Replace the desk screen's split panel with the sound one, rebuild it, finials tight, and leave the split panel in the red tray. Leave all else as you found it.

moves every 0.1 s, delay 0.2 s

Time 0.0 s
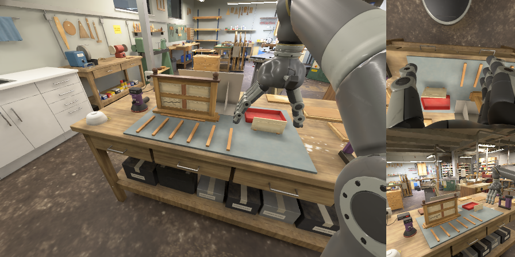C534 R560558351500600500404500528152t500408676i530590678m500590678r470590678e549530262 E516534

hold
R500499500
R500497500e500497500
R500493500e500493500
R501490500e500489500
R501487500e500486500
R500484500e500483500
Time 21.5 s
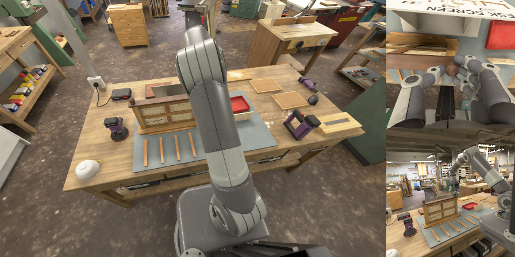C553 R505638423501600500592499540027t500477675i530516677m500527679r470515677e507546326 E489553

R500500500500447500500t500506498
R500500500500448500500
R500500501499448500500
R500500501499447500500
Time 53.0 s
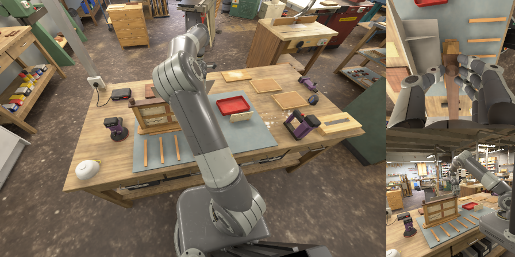C553 R506637424500600500511500401027t500477675i530521677m500528678r470519677e492553327 E489553

R499499498500451500500m500488497r500497499
R500499498500445500500t500512496r500498500
R500499499501444500500t500511496
R500499498500443500500t500510496
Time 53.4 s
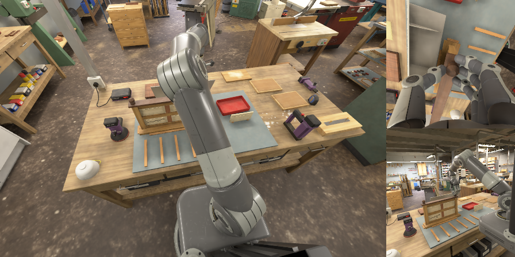C553 R505637423500600499549499413026t500478675i530516676m500528678r470515676e496551327 E489553

R501499499500444501500t500509497i500501500m500490498r500501500
R501499499500446501500t500508498m500489498
R501499499500447500500t500507498i500502501m500490498r500502501
R501499500500447500500t500507498
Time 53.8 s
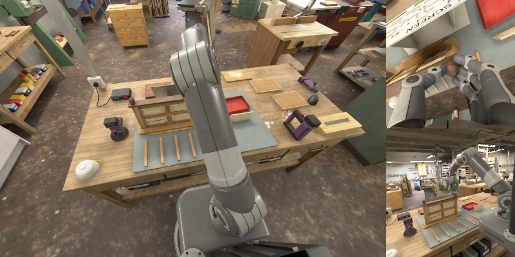C553 R505637423500600500598500480026t500479675i530516676m500529678r470514676e503547327 E489553

R502500500500447501500t500507498
R502500500500447501500t500506498i500501500m500491498r500501500
R501500500500447500500t500505498i500502500m500492498r500501500
R501500500500447500500t500504498m500493498
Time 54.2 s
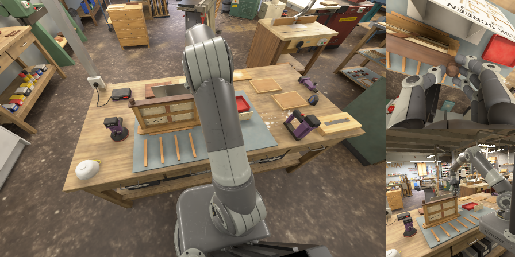C553 R505636422500600500582500557027t500478676i530517677m500528678r470516677e510545326 E489553

R501499500500450500500r500501500e509498501
R501498501500468500500t500506498m500492498
R500497501500488500500t500508498i500499500m500491498r500499500
Rt500510497i500498500m500490498r500498500
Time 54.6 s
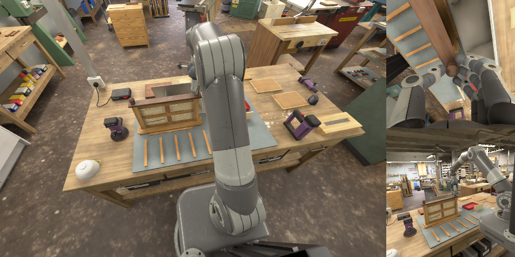C553 R506636422501600500517500599027t500477675i530519677m500528679r470517677e515544327 E489553

R500499500m500490497
Ri500498500m500488497
Rt500506498m500489497
R500499499t500504499i500501500m500490497r500501500
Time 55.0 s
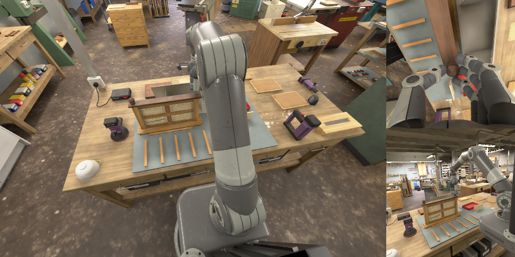C553 R506635422501600500506500600026t500479675i530517677m500529679r470515677e515544327 E489553

R500494499t500503499m500491497
R501490497t500502500i500502501m500491498r500502501
R505492488500499500500m500492498
R509497477500498500500t500503499m500491498
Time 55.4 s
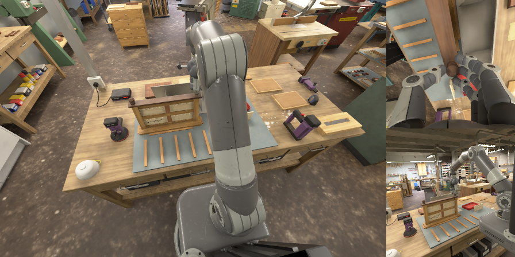C553 R506633422500600500507500600027t500478676i530518677m500529679r470516677e516543326 E489553

R514501466500497500500m500492498
R517504458500496500500t500503499i500501500m500493498r500501500
R519506455500496500500
R519509455499496500500
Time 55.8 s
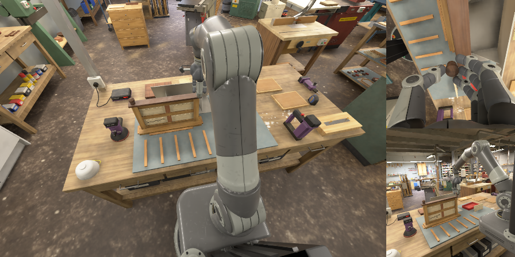C553 R511633411500600500503499600027t500477676i530519678m500528679r470517678e518537318 E489553

R520517458499496500500t500503499
R520526462499496500500
R519533469499496500500t500504499
R517539475499496500500i500499500m500493498
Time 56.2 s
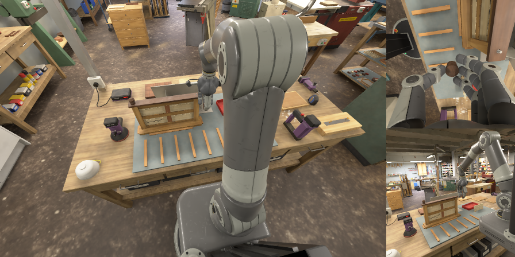C553 R519639392500600501497499600028t500477676i530520678m500528679r470518678e524529303 E489553

R516543480500496500500
R516544481500496499500
R516544481500496499500
R515544481500496500500
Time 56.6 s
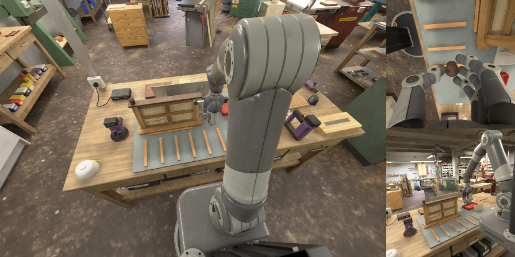C553 R528659380500600500490500599027t500477676i530519678m500528679r470518678e526528302 E489553

R515544481500496500500
R516544481500496500500
R516544482500496500500i500501500
R514543483500496500500
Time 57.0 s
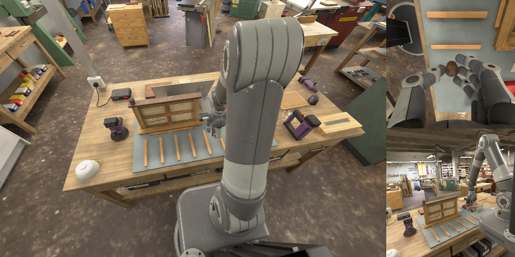C553 R533677372500600500484500599027t500477676i530519678m500528679r470518678e527531309 E489553

R509538489
R504532495501499500500
R502522498
R500513499t500503499m500494499
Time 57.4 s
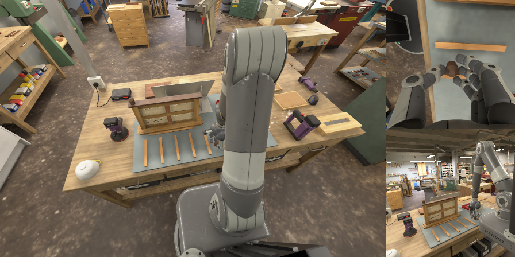C553 R539696366500600500480500598027t500477676i530520678m500528679r470518678e530539323 E489553

R500506500t500501500m500498500
Rt500499500m500501500r500501500
Rt500498500i500502500m500502500r500502500
Rt500497500i500504500m500503500r500504500
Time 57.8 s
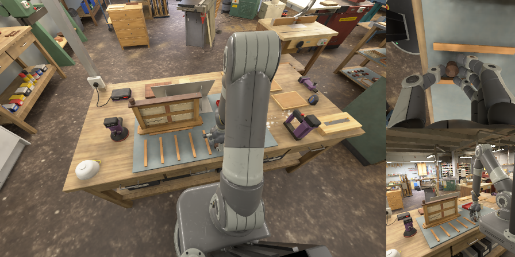C553 R539700366500600500479500598029t500476676i530520678m500529679r470518678e531541326 E489553

Rt500496500i500505500m500504500r500505500
Rt500490499i500510500m500508499r500512500
Rt500492499i500509500m500504499
Rm500500499
Rm500497500
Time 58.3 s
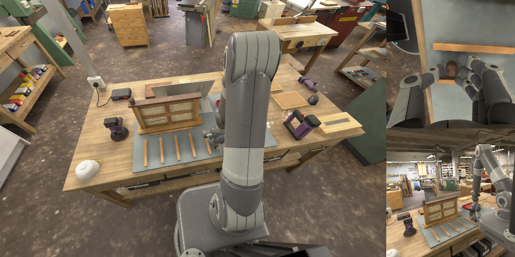C553 R539700366500600500479500598041t500470676i530527678m500534678r470526678e531541326 E489553

Rt500499500
hold
hold
R500493500
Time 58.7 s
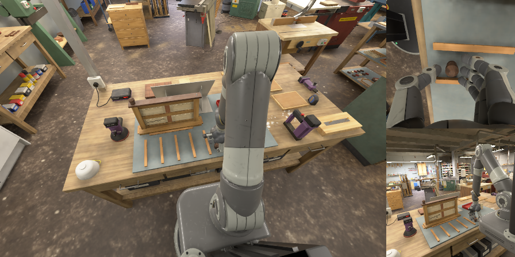C553 R539700366500600500479500598043t500466676i530532678m500532678r470531678e531541326 E489553

R499484500
R497473499500503500500
R493463497500506500500t500497500i500503500m500502500r500503500
R484458496499512500500
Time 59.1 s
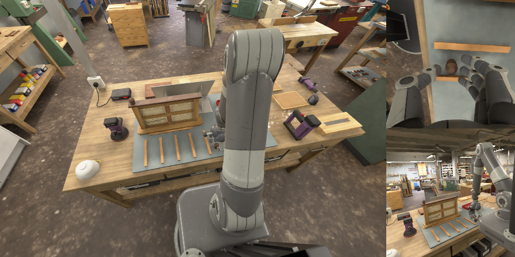C553 R538695366500600500480500598043t500466676i530532678m500532678r470531678e530539323 E489553

R477456495499518500500
R473455496500521500500
R473455495500521500500m500501500
R474456494499521500500
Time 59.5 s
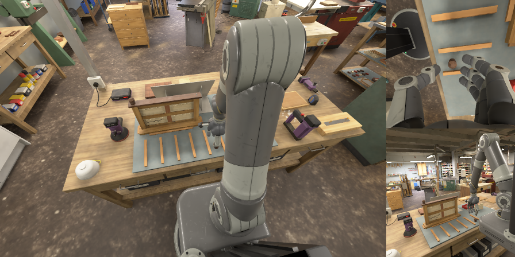C553 R530674364500600501505499600047t500463676i530534678m500534678r470534678e526528301 E489553

R473455495499522500500
R473455495499522500500
R472455495499521500500
R471456496499521500500
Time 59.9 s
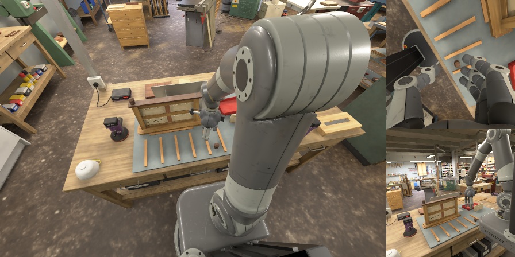C553 R519657362500600501533499594048t500463676i530535678m500534678r470534678e527524288 E489553

R469459499499522500500
R463466505499524500500
R458474511499524500500
R454484517500523500500
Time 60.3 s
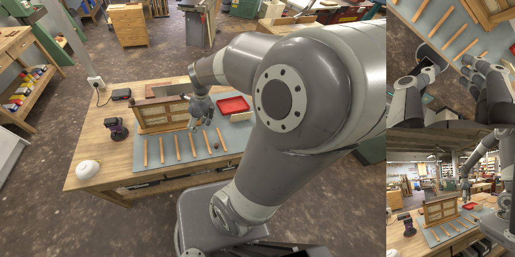C553 R506638361500600500562499578048t500463676i530535678m500534678r470534678e531522278 E489553

R452493521500522500500
R452497522500521501500
R452498523500521501500
R453498523500521501500
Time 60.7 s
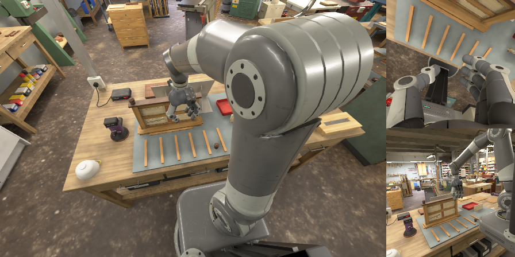C553 R486632368501600500585499552048t500463676i530535678m500534678r470534678e525524284 E489553

R453498523501521501500
R453498523501521500500e467514522
R453498523501521500500
R452499523501521501500
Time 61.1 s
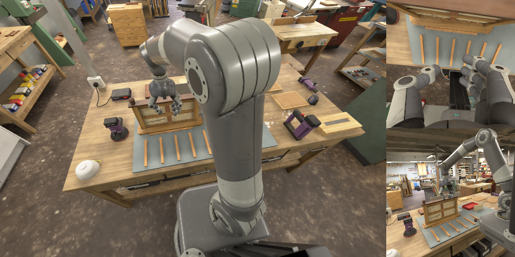C553 R465631378501600500598500522048t500463676i530535678m500534678r470534678e513528296 E489553

R453499523501521501500
R454498523500520501500
R454498523500520501500
R453498524501521501500
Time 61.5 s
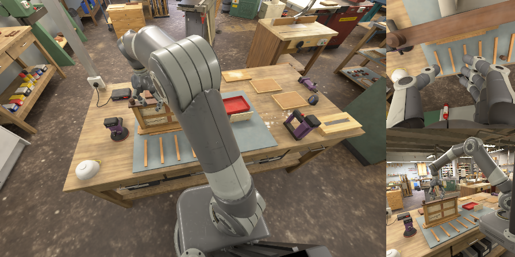C553 R442630390501600499599499486048t500463676i530535678m500534678r470534678e493540309 E489553

R454498523501521501500
R459498520501518500500
R465499518501515500500
R473499514501512501500
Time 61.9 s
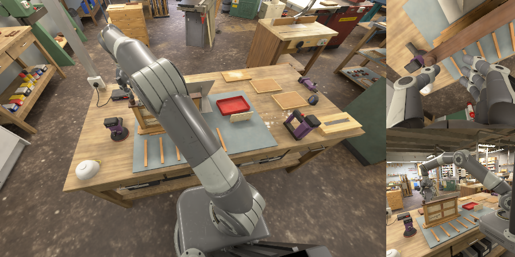C553 R424629398501600499591499459048t500463676i530535678m500534678r470534678e482552317 E489553

R483499511501509501500
R491498506500505501500
hold
hold
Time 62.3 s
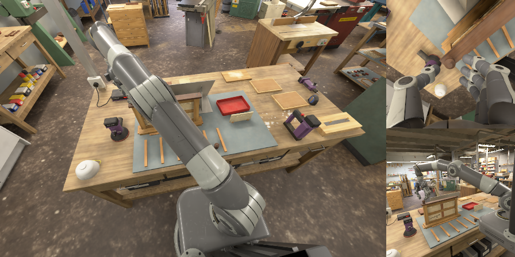C553 R413629404501600500583499444048t500463676i530535678m500534678r470534678e473570326 E489553

hold
hold
hold
R500500501
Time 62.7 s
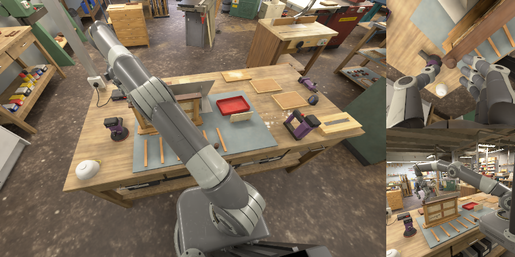C553 R413629404500600500583500444048t500463676i530535678m500534678r470534678e473570327 E489553

R501500501
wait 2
R500499500
Rt500501500i500499500m500498500r500499500
R500501500500505500500t500502500
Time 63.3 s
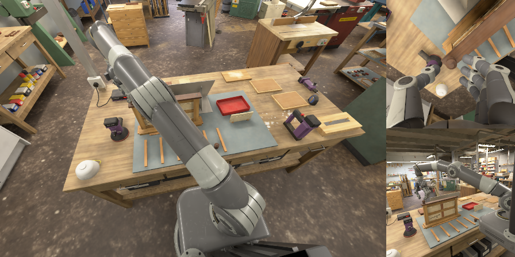C553 R413629404500600500583500444048t500463676i530535678m500534678r470534678e473570327 E489553

R501504500500512500500t500500501i500500501m500499500r500500501
R501508500500523500500t500503500i500498500m500498500r500499500
R501511501500534500500t500511498i500494499m500494499r500494499
R500512500500538500500t500502500i500499500m500499500r500499500
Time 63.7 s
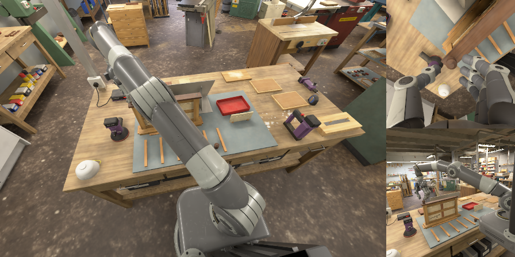C553 R413630404500600500578500437045t500464676i530534678m500533678r470534678e473570327 E489553

R501511501501536500500i500499500r500499500e499498497
R501511500501525500500e500497498
R501510500500513500500t500501500i500499500m500499500r500499500e499499498
R500507500500505500500t500510500i500490500m500490500r500490500e498500499
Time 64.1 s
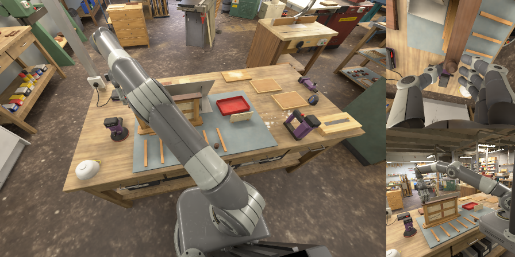C553 R414635405500600500531500405040t500468676i530532678m500531678r470532678e472569325 E489553

Rt500503499i500499500m500498500r500499500e499500499
Rt500511497i500495499m500495499r500495499
Rt500515494i500494498m500492497r500494498
Rt500519493i500490497m500489497r500490497
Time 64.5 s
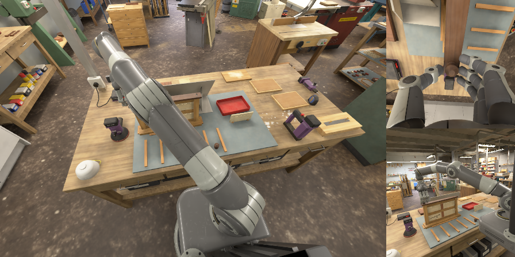C553 R414638405500600500523500403032t500472676i530526678m500528678r470526678e472570324 E489553

Rm500489497
Rt500517494i500492498m500485496r500492498
Rm500484496
Rm500483495
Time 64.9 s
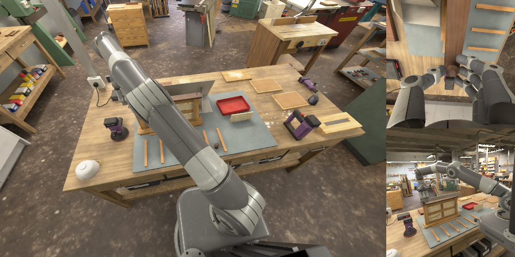C553 R414638405500600500524500403026t500478673i530519675m500528678r470519675e472570325 E489553

Rt500517494i500497500m500482495r500497500
hold
R500500499500484500500t500516494
R500500498500463500500t500515494
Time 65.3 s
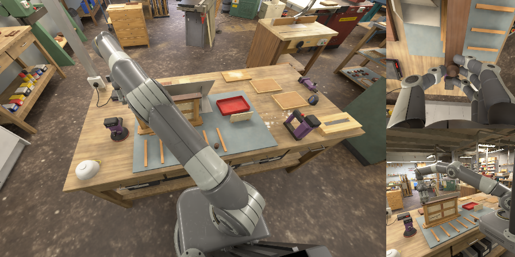C553 R414638405500600500524500403026t500479674i530514674m500529678r470514674e472570325 E489553

R500500498500451500500t500513496i500501501m500482496r500501501
R500500498500447500500t500512496i500502501m500483496r500502501
R500500498500447500500t500510496i500503501m500484496r500503501
R500500498500447500500t500510496m500485496
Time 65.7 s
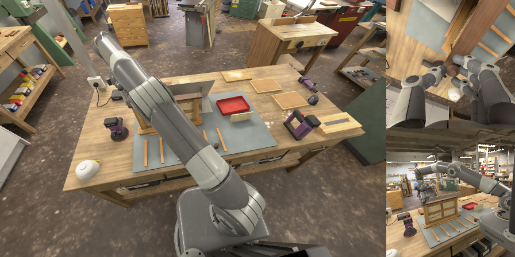C553 R413638404500600500571500430026t500479674i530513675m500528679r470514675e473569326 E489553

R501500499500447500500t500508498i500503501m500486497r500503501
R501500499500447500500
R501500499500448500500
R501501499500448500500t500509497i500499500r500499500
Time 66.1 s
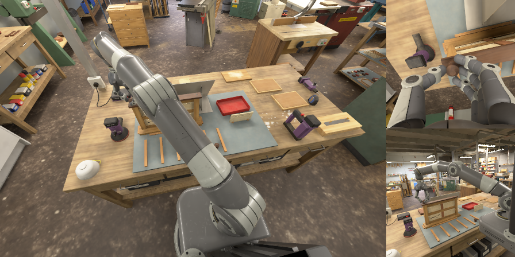C553 R413637404500600500599500513027t500478675i530517676m500528679r470517676e476568327 E489553

R502501500499448500500t500508497i500500501r500500501
R502501501499448500500
R501501500500448500500t500507498i500501500m500487497r500501500
R501501500500449501500t500507498m500489497
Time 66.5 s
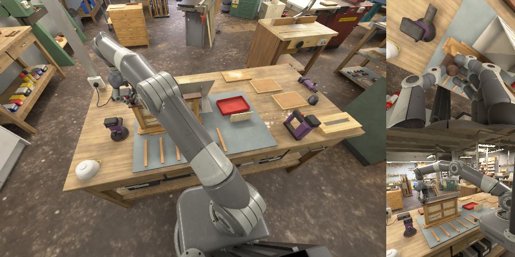C553 R413637403500600500568500573026t500478675i530517677m500528679r470517677e478567329 E489553

R501501500500450500500t500506498i500501500r500501500
R501501501500450500500
R501501501500450500500t500507498m500488497
R501501501500450500500
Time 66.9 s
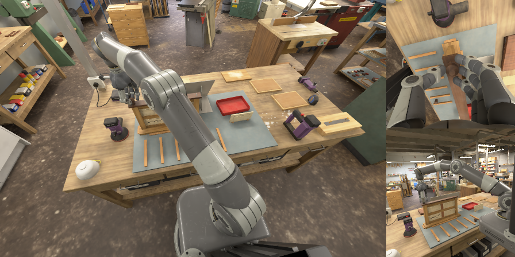C553 R414637403500600500497500600027t500477675i530517677m500528679r470518677e480566330 E489553

R500501501500450500500
R500501501500450500500
R500501501500450500500
R500501502500450500500
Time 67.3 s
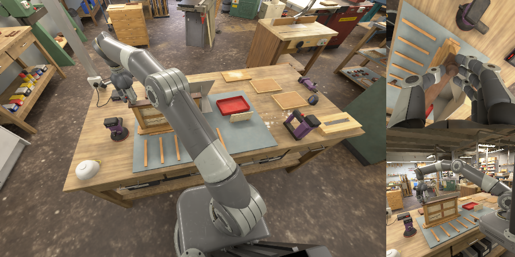C553 R415637403500600500423500563027t500477675i530518677m500527679r470518677e483566332 E489553

R500501502500450500500
R499501501500450500500
R499501501500451500500e505506509
R499501501500451499500
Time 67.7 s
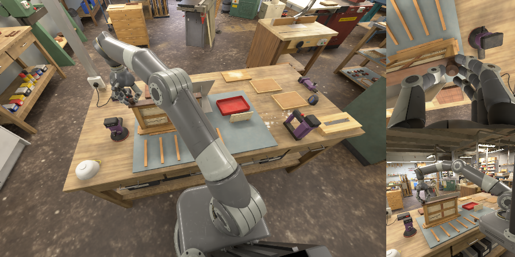C553 R415637404500600500400500502027t500477675i530518677m500527679r470518677e485566334 E489553

R499501501500450500500
R498501501500450500500e504506508
R498501500500449500500e508510514
R498501500499449500500e511514516
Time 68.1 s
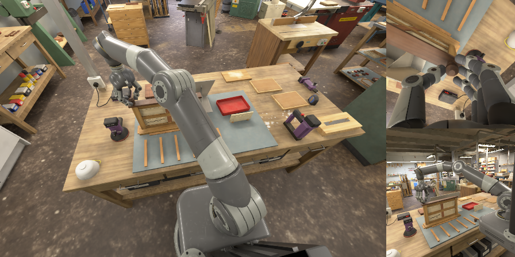C553 R415637405500600501426500433027t500477675i530518677m500527679r470518677e487568337 E489553

R499501500500462500500e508511513
R499501500500483500500
Rt500506498i500501500m500490497r500501500
Rm500489497
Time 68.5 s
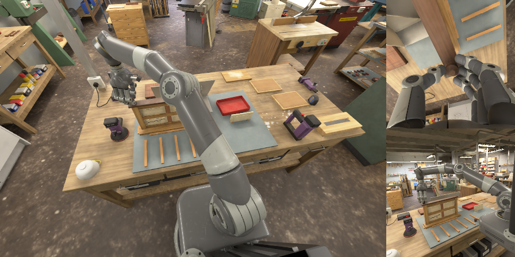C553 R414637405500600500480500402027t500477675i530518677m500527679r470518677e491572342 E489553

Rm500490497
Rt500503499m500495499
Rt500499500m500500501
Rt500498500i500501500m500502500r500501500
Rt500497500i500503500m500503500r500503500
Rt500496500i500504500m500504499r500504500
Rt500493500i500509500m500505499r500509500
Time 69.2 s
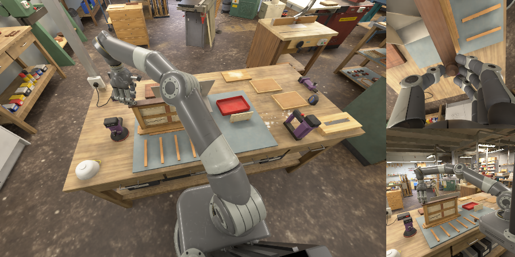C553 R414637405500600500481500402031t500475676i530519677m500529680r470520677e491573342 E489553

Ri500508501m500501499r500508501
Ri500507501m500499499r500507501
hold
hold
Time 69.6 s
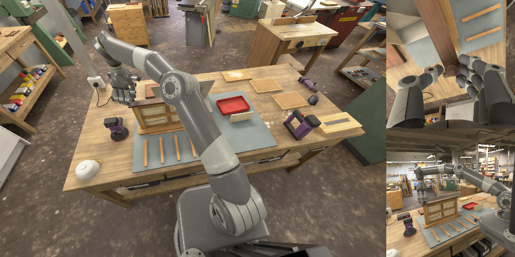C553 R414637405500600500481500402040t500469676i530527677m500533679r470527677e491573342 E489553

R501500500500513500500m500499500e497496496
R501500499500532500500m500499500e494491491
R501499499500544500500
R501499499500548500500
